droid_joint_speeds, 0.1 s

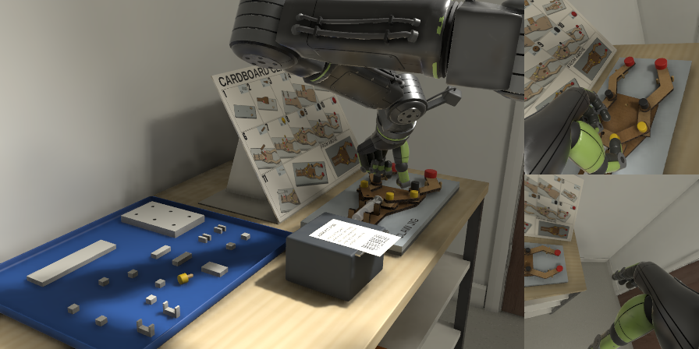R joints 116 46 -76 128 -93 99 -100, 380 -139 362, 0 0 -100, 100 0 0, 96, tips 15 -12 123, 21 106 124, 4 106 125, -13 107 122, -28 104 102. L joints 94 47 -120 121 35 -53 102, 457 130 67, -1 -22 -98, -100 1 1, 16, tips 18 -25 107, 17 -69 108, 6 -44 74, -10 -40 66, -21 -39 60. Torso joints 417. Base. Camera -465 675 450, 90 -28 -33, -29 -96 0

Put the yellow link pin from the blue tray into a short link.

[0.07, -0.03, 0.04, -0.09, 0.08, 0.05, -0.06, 0.00, 0.000, 0.000, 0.000, 0.000, 0.000, 0.000, 0.000, 0.000, 0.000, 0.000, 0.000, 0.000, 0.000, 0.000, 0.000, 0.26, 0.01, -0.01, 0.09, 0.27, -0.04, -0.08, 0.83, 0.000, 0.000, 0.000, 0.000, 0.000, 0.000, 0.000, 0.000, 0.000, 0.000, 0.000, 0.000, 0.000, 0.000, 0.000, -0.039, 0.000, 0.000, 0.00]
